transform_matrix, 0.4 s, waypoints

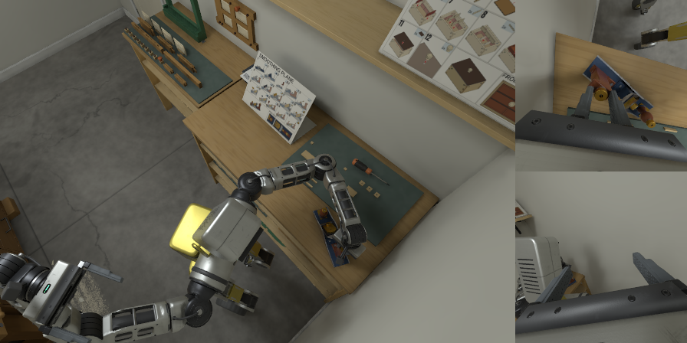R -39 -273 683, 97 6 -24, 8 -99 7, 110. L 450 179 133, -1 0 -100, -90 43 0, 29. Base. Camera 314 -164 1321, -23 41 -88, 93 37 -7
right matrix: 0.239 0.076 0.968 -0.039 0.087 -0.995 0.056 -0.273 0.967 0.071 -0.244 0.683; gripper: 0.110
left matrix: -0.425 -0.905 -0.005 0.450 -0.905 0.425 0.000 0.179 0.002 0.005 -1.000 0.133; gripper: 0.029
base: 0.000 0.000 0.000

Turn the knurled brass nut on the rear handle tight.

right matrix: 0.238 0.076 0.968 -0.039 0.087 -0.995 0.057 -0.273 0.967 0.071 -0.244 0.683
left matrix: 0.459 -0.888 0.000 0.450 -0.888 -0.459 0.001 0.178 -0.001 -0.001 -1.000 0.133
base: 0.000 0.000 -0.001
